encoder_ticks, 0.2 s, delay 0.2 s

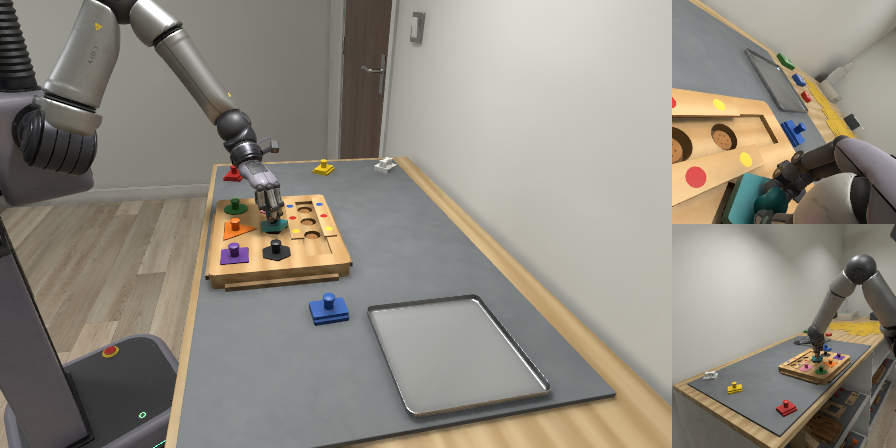R joints 153 -6 -23 126 -62 -38 133, 361 -390 869, -2 -21 -98, -13 -97 21, 10, tips 12 27 104, 20 50 105, 5 49 104, -9 35 49. Torso joints 642. Base. Camera -27 -1006 1250, 59 65 -48, 75 -66 3
3785,1979,1781,3484,1344,1620,3563,10,12,27,104,20,50,105,5,49,104,-9,35,49,642,0,0,2048

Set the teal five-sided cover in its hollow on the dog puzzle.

3790,1990,1794,3483,1360,1621,3555,0,13,31,103,19,47,104,5,49,104,-9,35,49,642,0,0,2048
